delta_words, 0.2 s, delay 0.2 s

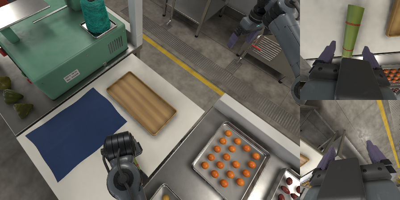R 441 521 569, 0 100 0, 93 0 36, 94. L -59 618 68, 0 100 0, 87 0 49, 81. Base. Camera 714, 4 90 44, 100 -4 0

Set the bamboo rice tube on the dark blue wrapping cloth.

R right 0 L down 59 ccw 1 close 40 B500500500
